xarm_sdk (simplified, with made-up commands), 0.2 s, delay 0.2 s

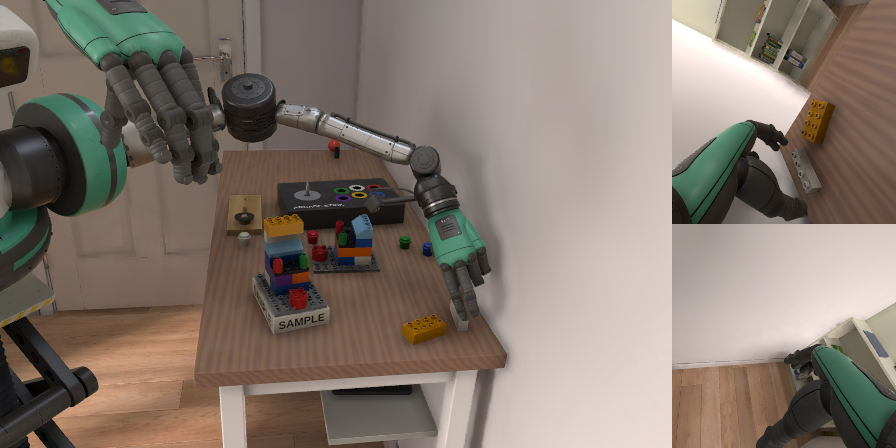R 536 -2 385, 0 0 -100, 100 0 0, 96, tips 15 -12 123, 21 106 124, 4 106 125, -13 107 122, -28 104 102. L 682 466 48, 32 21 -93, -55 84 0, 77, tips 15 -1 125, 24 -92 126, 6 -93 125, -10 -40 66, -21 -39 59. Base. Camera 905 -315 537, -46 78 -43, 85 53 4
right.set_servo_cartesian([536.0, -1.7, 385.2, -179.9, 0.1, 90.0])
right.set_gripper_position(850)
right.move_thumb(15.0, -12.0, 123.1)
right.move_index(21.1, 105.6, 124.2)
right.move_middle(4.0, 106.3, 125.3)
right.move_ring(-12.5, 106.7, 121.6)
right.move_little(-28.1, 104.4, 102.2)
left.set_servo_cartesian([682.3, 466.2, 47.9, -179.8, 22.3, -146.7])
left.set_gripper_position(681)
left.move_thumb(14.8, -0.6, 125.0)
left.move_index(23.9, -92.5, 125.8)
left.move_middle(6.1, -92.6, 125.4)
left.move_ring(-9.9, -40.0, 65.9)
left.move_little(-21.1, -39.2, 59.5)
base.move(0.0, 0.0, 0.0)

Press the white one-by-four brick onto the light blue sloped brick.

right.set_servo_cartesian([536.1, -1.7, 385.0, -179.9, 0.1, 90.0])
left.set_servo_cartesian([682.0, 465.6, 24.7, -179.8, 22.3, -146.7])
left.set_gripper_position(669)
left.move_thumb(15.0, -1.2, 125.0)
left.move_index(23.9, -91.5, 125.8)
left.move_middle(6.1, -89.6, 125.4)
left.move_ring(-10.0, -39.9, 65.9)
left.move_little(-21.4, -39.2, 58.8)
